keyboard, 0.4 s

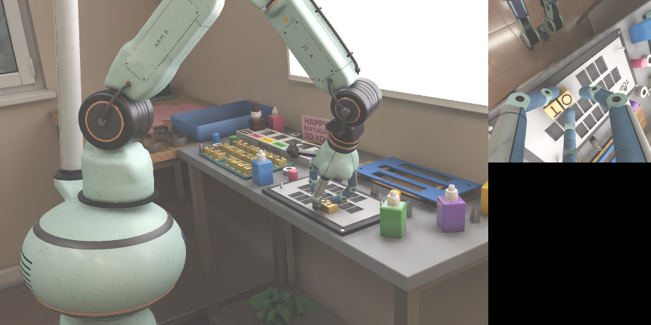R 131 434 1032, -22 89 39, 56 -21 80, 37, tips 0 -27 147, 22 13 146, -23 14 147. Base. Camera 471, -3 31 95, 100 9 0

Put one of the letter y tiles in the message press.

> a1 r15 w3 middle 1 -1 0
